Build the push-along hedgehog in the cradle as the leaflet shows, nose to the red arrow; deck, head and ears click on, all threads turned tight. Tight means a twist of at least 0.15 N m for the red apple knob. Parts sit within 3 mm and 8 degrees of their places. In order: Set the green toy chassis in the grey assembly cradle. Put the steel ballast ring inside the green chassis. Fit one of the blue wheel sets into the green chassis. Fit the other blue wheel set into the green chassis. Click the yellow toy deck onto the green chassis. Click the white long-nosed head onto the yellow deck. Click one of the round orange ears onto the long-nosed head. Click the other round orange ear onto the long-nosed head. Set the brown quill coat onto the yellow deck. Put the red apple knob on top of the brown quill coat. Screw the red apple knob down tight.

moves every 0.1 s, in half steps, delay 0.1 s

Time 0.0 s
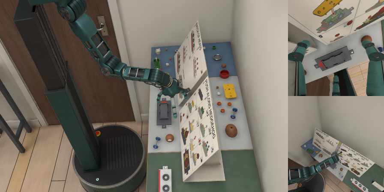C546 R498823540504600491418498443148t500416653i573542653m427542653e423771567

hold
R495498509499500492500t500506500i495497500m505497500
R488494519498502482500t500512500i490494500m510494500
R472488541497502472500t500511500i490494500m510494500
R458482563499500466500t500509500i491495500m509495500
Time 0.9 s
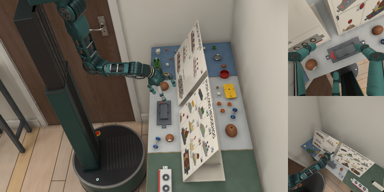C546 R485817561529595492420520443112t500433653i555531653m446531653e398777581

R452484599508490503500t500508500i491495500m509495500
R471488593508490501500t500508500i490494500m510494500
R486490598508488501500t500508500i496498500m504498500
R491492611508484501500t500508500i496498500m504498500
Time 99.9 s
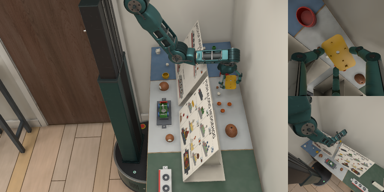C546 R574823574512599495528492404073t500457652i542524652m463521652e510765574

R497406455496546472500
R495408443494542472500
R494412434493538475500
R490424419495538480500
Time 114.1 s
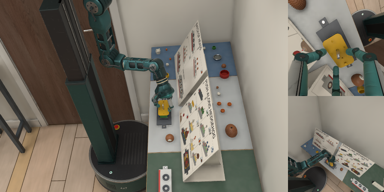C546 R488833549499600499453500588057t500464653i532519652m468519652e419776591

Rt500502500i499500500m501499500
Rt500504499i496498499m504498499
Rt500514495i484491493m516491493
R496500499t500499501i500500501m500500501
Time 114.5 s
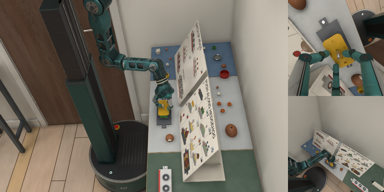C546 R488833549499600499453500588041t500471652i525515651m475514652e419776591

R491502496t500495502
R489506497
R493510498
R498512499
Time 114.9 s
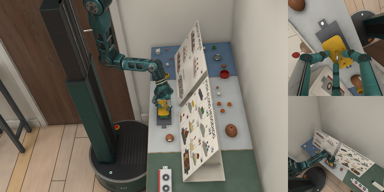C546 R486833549499600499453500588039t500472653i524514652m476514652e418776591

R500516500
R500520500m498501500
R500524500t500499500m498501501
R500524500
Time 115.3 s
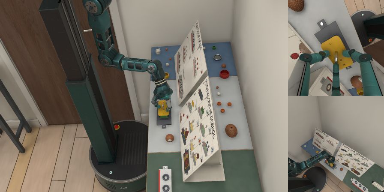C546 R486834549500600499453501588040t500471652i525514652m476514651e418776591

R500524500
Rt500500501m499501501
Rt500505499i494496499m506497499
Rt500511496i487492495m513493495
R500518500t500509497i488493496m511494496
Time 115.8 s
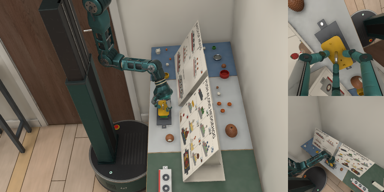C546 R486834548500600498453501588039t500472652i525514651m476514651e418776591

R499504502503502503500t500503499i497498499m502499500
R495480505t500494502i510506503m490506504
R497456505t500490503i512507504m487508505
R499442502
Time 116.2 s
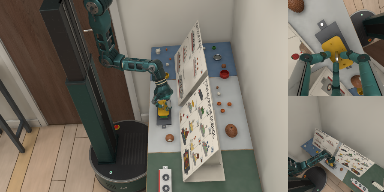C546 R486832548498600499454500589033t500473651i521512650m479512651e418776591

R500440500m495503501
R513452495499498496500
R539470490496496491500
R550486504492492484500
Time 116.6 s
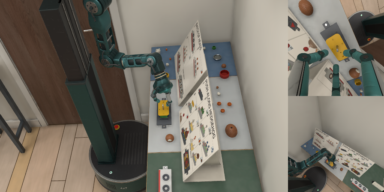C546 R488822548501600498453502588047t500468653i527516652m472516652e419776591

R548492533487488474500
R540496568488480468500
R537496598490470469500
R538498616495464479500
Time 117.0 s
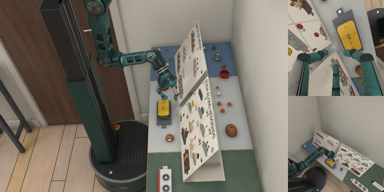C546 R498820557519598491445518582048t500467653i527516652m472516652e415776591

R534500626499462490500
R526504629503460495500
R517506632506460499500
R503506635506460500500
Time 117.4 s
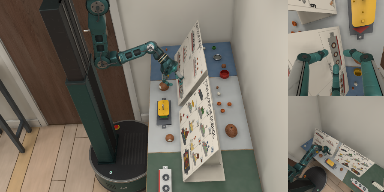C546 R504820583528596497427524564048t500467653i527516652m472516652e410775588

R491504634504460501500
R476504634504460501500
R467506632504460501500
R458508626505460503500
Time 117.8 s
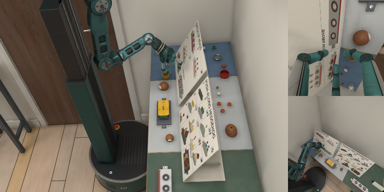C546 R502820611528596506412523542048t500467653i527516652m472516652e412775584

R448508622505460503500
R437508619505462503500
R427510613505462503500
R428512601505466503500
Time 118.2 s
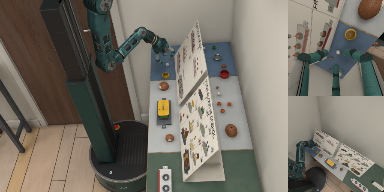C546 R490822636524596515404521517048t500467653i527516652m472516652e415775581

R437512586505472503500
R455510584507476502500
R476510586509480502500
R490510585509486502500
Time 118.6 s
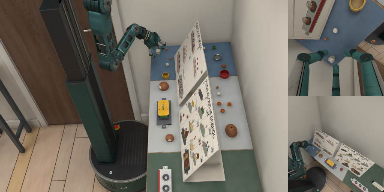C546 R479824654520595523402521498048t500467653i527516652m472516652e419776581

R495508571506490500500
R498504548
R499502521
hold
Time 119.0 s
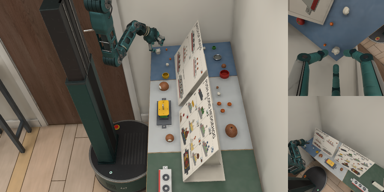C546 R478826668518595527402521493048t500467653i527516652m472516652e424776589

R500500498
hold
hold
hold
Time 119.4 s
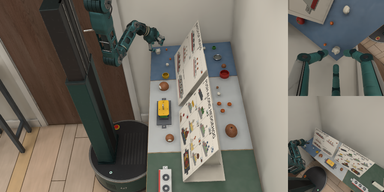C546 R478826667518594527402521493048t500467653i527516652m472516652e424776590

hold
hold
R500500502496490499500
R503502505489478499500
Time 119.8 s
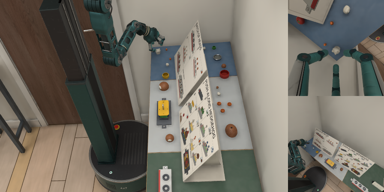C546 R478826668518595527402521493048t500467653i527516652m472516652e424776590

R505504511483464498500
R504506516479454499500
R505510519474450504500
R508514523473452507500
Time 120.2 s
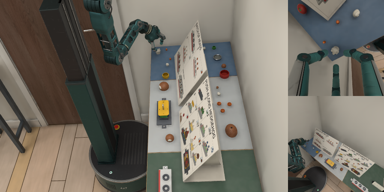C546 R478827670512597519409518464048t500467653i527516652m472516652e425776593

R509522527472466511500
R507530529475480515500
R505544521483492513500
R502554510
